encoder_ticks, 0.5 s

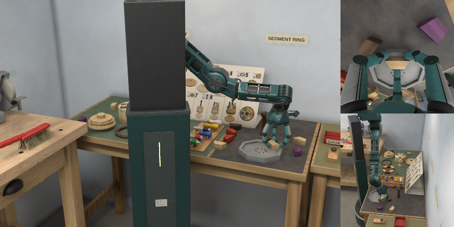R joints 108 42 46 39 -94 86, -14 -490 38, 0 6 -100, -98 21 2, 44, tips 0 -31 152, 25 14 151, -27 16 152. Torso joints 710. Base. Camera -1546 22 760, 94 -4 -35, -6 -100 -2
3281,2525,2569,2488,973,3025,44,0,-31,152,25,14,151,-27,16,152,710,0,0,2048

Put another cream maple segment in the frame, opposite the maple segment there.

3282,2451,2818,2504,898,3088,59,0,-37,152,32,19,152,-32,19,152,710,0,0,2048
